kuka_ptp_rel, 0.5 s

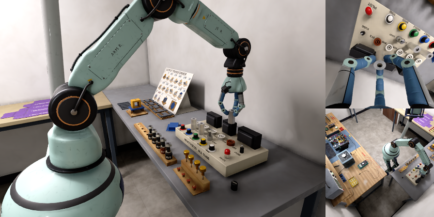R joints 1 32 82 0 58 -87, 556 -13 196, 0 0 -100, 7 100 0, 21, tips 0 -19 146, 17 9 146, -15 9 146. Torso joints 284. Base. Camera -6 -586 493, 38 86 -33, 91 -42 -5

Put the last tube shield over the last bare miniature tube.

PTP_REL {A1 -1.20, A2 -1.79, A3 3.78, A4 -0.20, A5 -2.03, A6 1.29}
GRIP(6.8)
